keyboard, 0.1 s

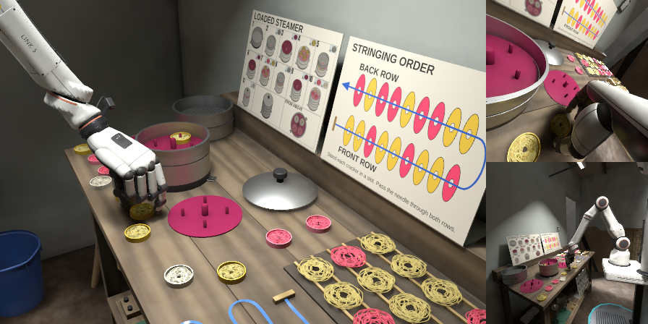R -250 582 939, 1 100 -1, 93 -1 -36, 43, tips 21 22 177, 21 111 178, 9 62 106, -14 57 94, -31 56 84. Base. Camera 613, -1 45 89, 100 1 0

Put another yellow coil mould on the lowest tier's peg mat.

> f3
